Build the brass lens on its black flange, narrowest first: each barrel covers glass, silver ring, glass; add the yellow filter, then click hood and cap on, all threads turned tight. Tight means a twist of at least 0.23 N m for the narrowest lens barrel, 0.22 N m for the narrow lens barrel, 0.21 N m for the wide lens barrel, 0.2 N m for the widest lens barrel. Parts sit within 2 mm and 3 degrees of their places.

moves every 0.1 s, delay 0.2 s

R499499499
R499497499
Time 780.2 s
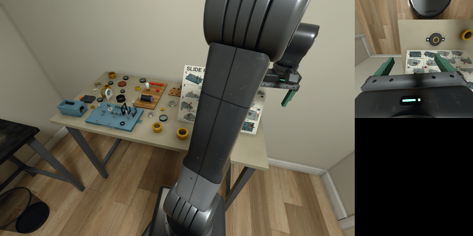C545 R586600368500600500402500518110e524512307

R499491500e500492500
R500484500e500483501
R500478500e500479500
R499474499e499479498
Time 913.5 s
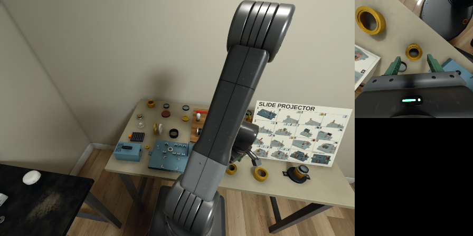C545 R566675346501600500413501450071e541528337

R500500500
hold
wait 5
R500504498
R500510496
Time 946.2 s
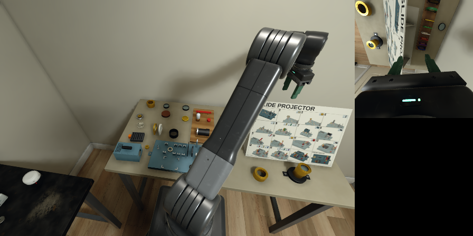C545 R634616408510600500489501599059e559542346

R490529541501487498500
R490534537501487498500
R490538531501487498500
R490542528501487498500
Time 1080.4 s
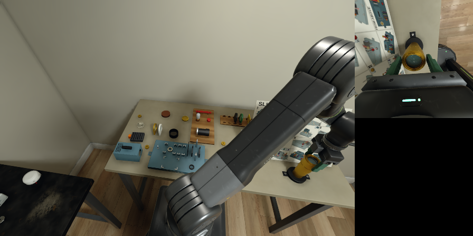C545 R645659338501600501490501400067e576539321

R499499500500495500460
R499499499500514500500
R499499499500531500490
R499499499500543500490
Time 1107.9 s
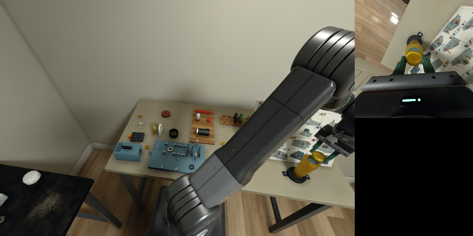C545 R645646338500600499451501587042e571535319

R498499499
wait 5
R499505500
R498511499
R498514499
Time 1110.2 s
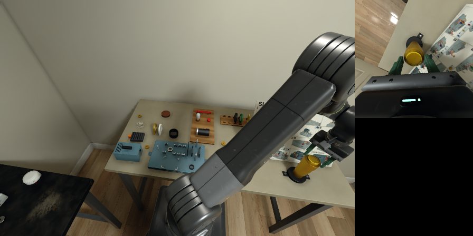C545 R645653338500600499451501587057e574537320

R485481506500497499500
R474485510500497500515
R462492515500497500500
R454500519500497500500
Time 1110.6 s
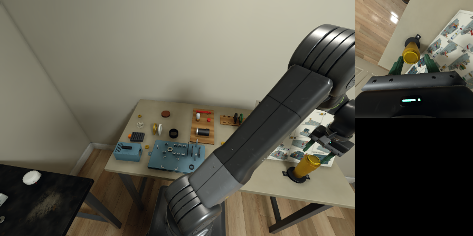C545 R640647340500600499448501585057e570534320

R450504521500497500500
R450505521500496500500
R450505520500496500500
R450504520500496501500
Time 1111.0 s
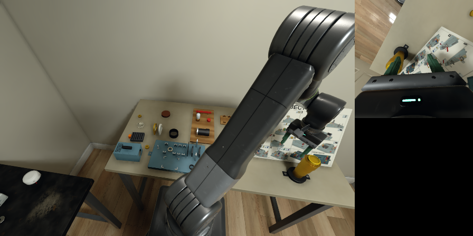C545 R621647349501600499443502582072e558528322

R450505521501496501500
R450505521501497500500
R450504521500497500500
R450504520500496501500
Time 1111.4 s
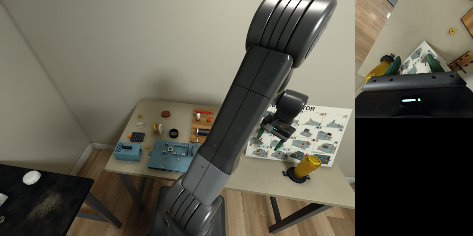C545 R599650359501600499439501579072e547524325

R450505520500497501500
R450505521501497500500
R450505521501496500500
R450505521500496501500
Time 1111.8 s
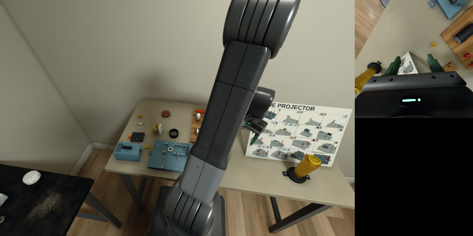C545 R577652368501600498435502576072e536521328

R451505521500496501500
R451505520501497501500
R450505520501497501500
R450505521500496501500
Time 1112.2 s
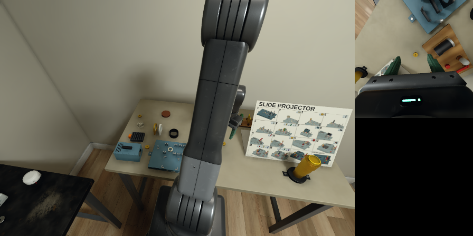C545 R555655378501600499430502572072e525521332

R451505522500496500500
R451505522501497500500
R450505521501497501500
R451505521500496501500
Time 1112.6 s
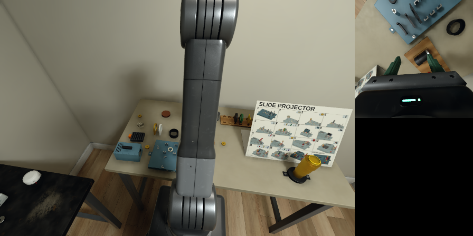C545 R534657387501600499427502568072e515522337

R451505521500496501500
R452506520500496501500
R457509518500496501500
R464515516501497501500
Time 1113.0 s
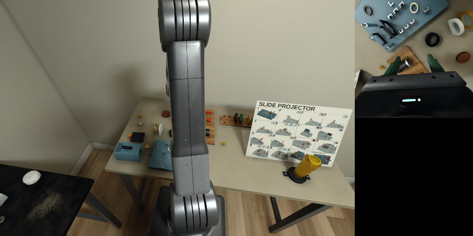C545 R512660397501600499423502564072e504526342

R474525512501497501500
R483532507500497500500
R492530503500497500500
R498522500
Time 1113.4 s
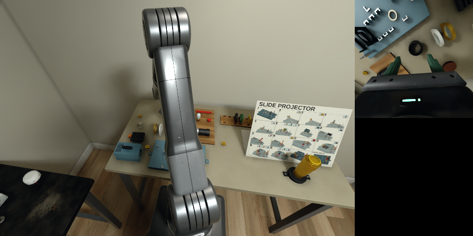C545 R497669403501600499420502560072e494532350

R501511499501499501500
hold
hold
hold
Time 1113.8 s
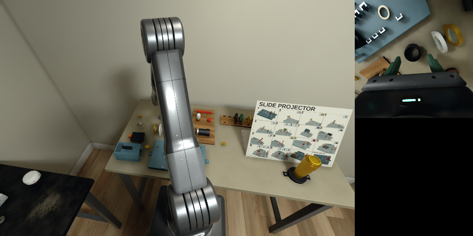C545 R496677404501600499418501558072e491538357

hold
hold
R502500498
hold
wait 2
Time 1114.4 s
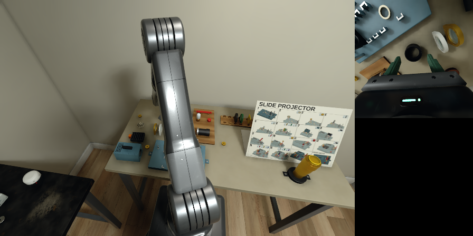C545 R497677403501600499418501558072e492538357

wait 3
R501504498
R501510497
R500517498
R500521499
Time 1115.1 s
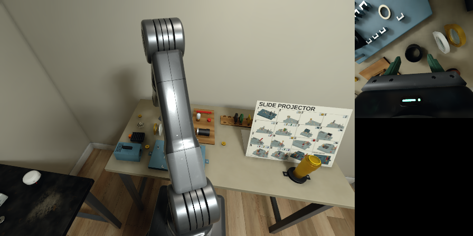C545 R497679403501600499418501558072e492539358

R500518499
R501512499
R501506499
hold
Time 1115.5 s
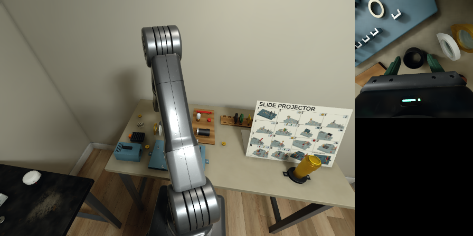C545 R497687403501600499418501558072e490544363

hold
R500499498500500500460
R500499499500500500460
R500499499500500500460
R501499499500500500460
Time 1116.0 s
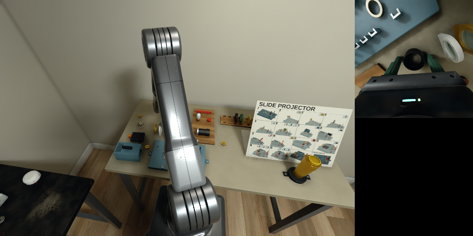C545 R497688403501600499418501558072e490545364

R501500499500500500490
R501500499500500500490
R500500499500500500490
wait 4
R500491499
R500479499
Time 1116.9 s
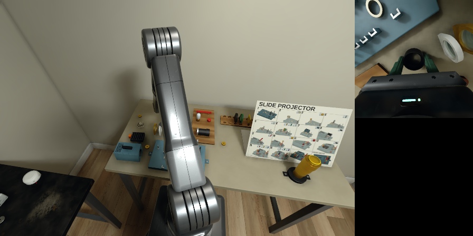C545 R497688403501600499418501558054e490545364

R501465499
R502456498
R507456496
R513462494
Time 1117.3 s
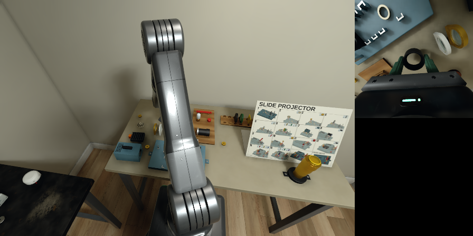C545 R497677403501600499418501558054e491539358

R524471490
R533479486
R541487482
R546491480
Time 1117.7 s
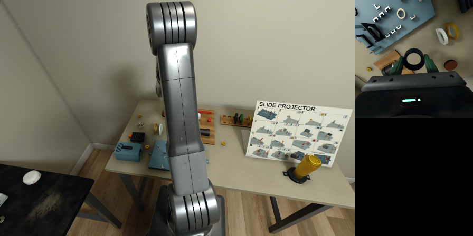C545 R504661400500600499418501558054e498529346

R548493478
R548493478
R548493479
R548493479
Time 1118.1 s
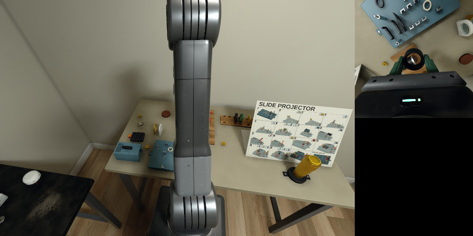C545 R524658391500600499418500558054e508524340

R548493478
R548493479
R548493479
R548493479
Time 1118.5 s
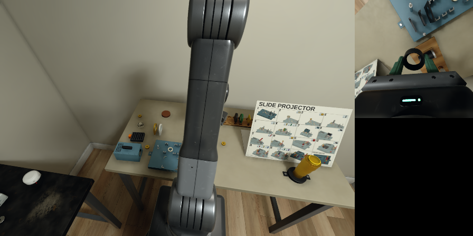C545 R546655382500600499418500558054e518521335

R548493479
R548493480
R548493480
R548493479
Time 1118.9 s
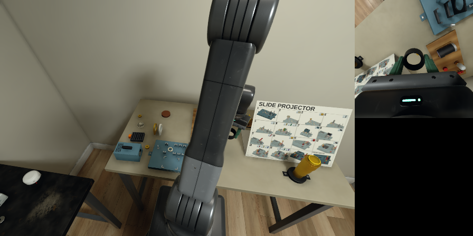C545 R567652372500600499418500558054e528520330

R548493479
R548493480
R547493479
R547493479
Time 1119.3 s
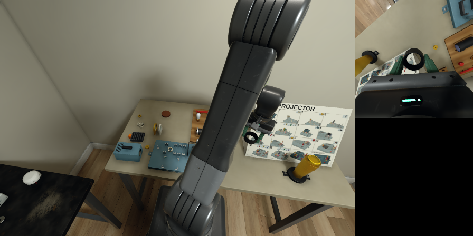C545 R588649363500600499418500558054e538521326

R548493479
R547493479
R547492480
R547492480
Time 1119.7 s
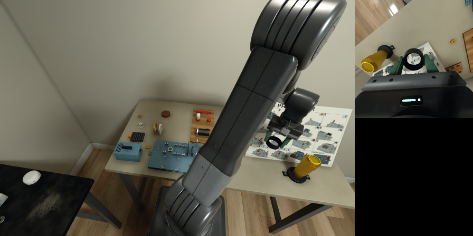C545 R609646354500600499418500558054e548523323

R547493479
R546494479
R543495481
R538498483
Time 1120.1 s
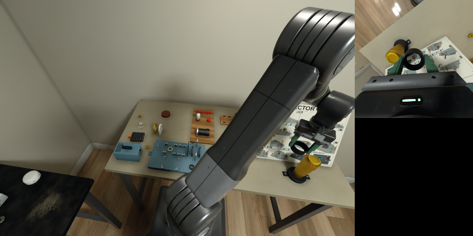C545 R631643345500600499418500558054e560528320

R525503488
R512507494
R503505498
hold
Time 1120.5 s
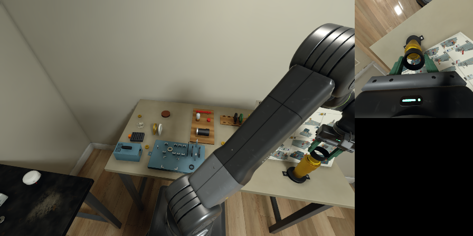C545 R645644339500600499418500558054e569533318

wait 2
R499499499
hold
R498499499
hold
R498499500
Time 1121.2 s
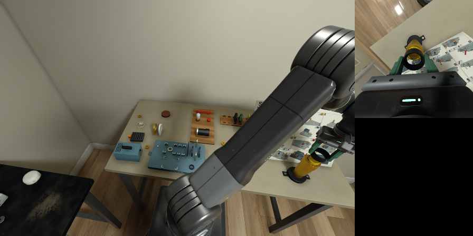C545 R645645338500600499418501558054e571534318

hold
hold
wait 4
R499505499
R498511499
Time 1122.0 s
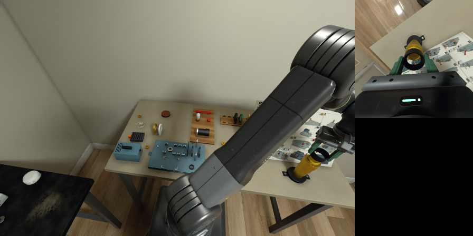C545 R645645338500600499418501558054e571534318

R498514500
R499513500
R499511499
R499507499
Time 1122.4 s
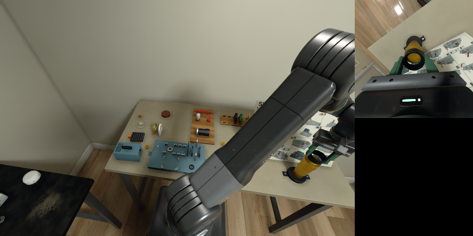C545 R645650338500600499418501558054e572536319

hold
R499500499
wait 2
R499502500
R499504500
R499506499
R499508499
